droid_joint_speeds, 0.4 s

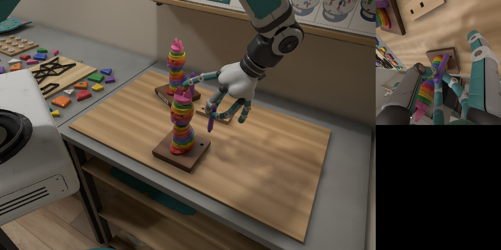R joints 8 40 97 20 67 117, 537 12 150, -32 36 -88, -73 -69 -1, 13, tips 0 -13 146, 90 -29 144, 9 13 146, -9 12 146, -94 -31 143. Torso joints 775. Base. Camera 157 -409 570, 44 62 -65, 83 -56 3

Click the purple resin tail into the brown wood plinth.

[0.03, -0.09, 0.24, 0.01, -0.13, -0.08, 0.92, 0.000, 0.000, 0.000, 0.000, 0.000, 0.000, 0.000, 0.000, 0.000, 0.000, 0.000, 0.000, 0.007, 0.002, 0.003, 0.000, 0.000, 0.000, 0.000]
